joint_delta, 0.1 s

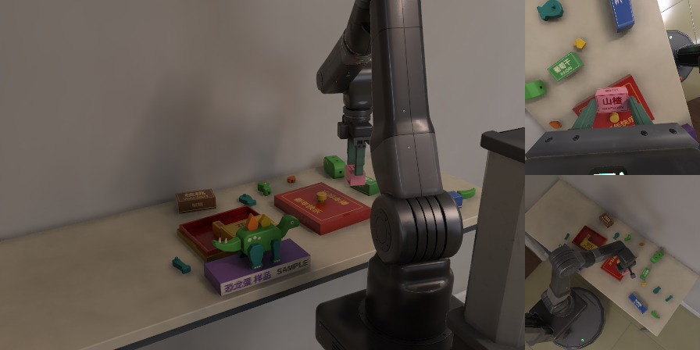R joints 14 30 94 0 56 -85, 475 -169 974, 0 -1 -100, -95 32 0, 57. Torso joints 460. Base. Camera -535 548 1457, 84 -38 -38, -42 -91 -2

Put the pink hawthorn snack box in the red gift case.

R438485517505498654494 B500500500
